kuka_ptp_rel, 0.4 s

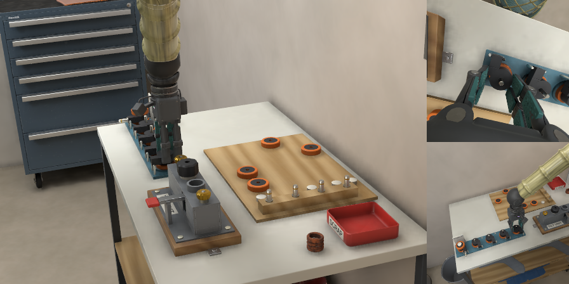R joints 104 24 46 107 -87 -50 -101, 661 -60 50, -1 0 -100, 4 100 0, 47. Torso joints 810. Camera 311 -1546 686, 28 88 -38, 95 -32 -6

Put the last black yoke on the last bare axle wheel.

PTP_REL {A1 -0.45, A2 -0.24, A3 -0.19, A4 -0.30, A5 -0.34, A6 0.30, A7 0.18}
GRIP(37.0)
